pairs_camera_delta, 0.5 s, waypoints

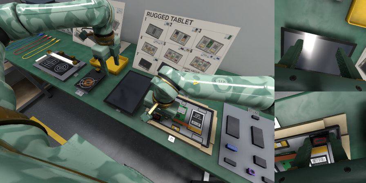R 81 102 461, 0 60 80, -88 -39 29, 35. L -113 -106 494, 0 61 80, 48 -70 53, 66. Base. Camera 1264, 0 -60 -80

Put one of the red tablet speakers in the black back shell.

R: position x=+1 y=+3 z=+4 rotation rx=-0.2 ry=-0.3 rz=+0.1 grip=-35 | L: position x=+1 y=+0 z=+1 rotation rx=+0.0 ry=-0.1 rz=-0.2
